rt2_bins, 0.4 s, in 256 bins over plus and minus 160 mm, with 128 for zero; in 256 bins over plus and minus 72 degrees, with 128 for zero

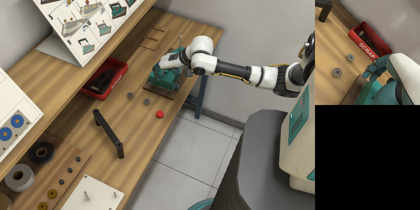R 443 -373 133, 8 -5 -100, 100 0 8, 51, tips 15 14 125, 24 80 126, 6 82 126, -10 40 66, -22 39 60. Base. Camera 248 431 1035, 17 -59 -79, -96 -29 1

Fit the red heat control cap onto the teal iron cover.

0 127 179 78 131 134 134 179 128 136 127 128 121 128 128 121 127 128 128 128 128 128 128 128 128 128
